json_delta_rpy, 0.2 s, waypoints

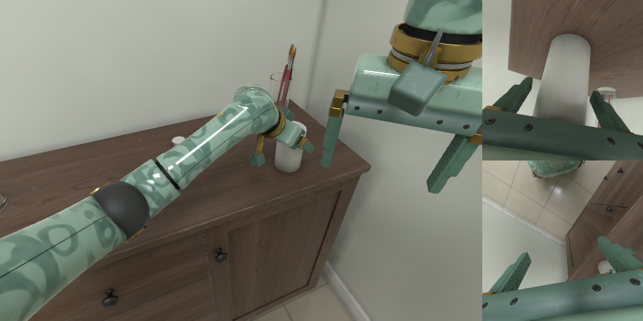R 474 -36 260, 0 0 -100, 0 100 0, 110. L 746 112 78, 65 -29 -70, 41 91 0, 94. Camera 193 31 473, 71 28 -65, 37 -93 0

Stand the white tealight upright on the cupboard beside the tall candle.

{"right": {"position": {"x": -0.2, "y": 0.4, "z": 0.1}}, "left": {"position": {"x": -0.7, "y": 0.7, "z": 1.2}, "rotation": {"roll": -0.4, "pitch": 0.5, "yaw": 0.6}, "grip": 1.00}}
